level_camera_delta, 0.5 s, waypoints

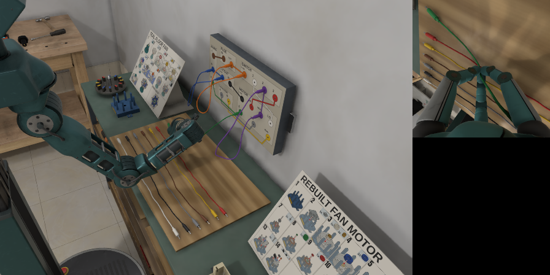R -106 866 1002, -19 92 35, 37 40 -84, 0, tips 0 -10 154, 6 3 155, -5 3 155. Base. Camera 1766, 1 63 77, 100 -2 0

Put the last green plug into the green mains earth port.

R501506493500500500500t500512495i483490490m517490490 B500500500
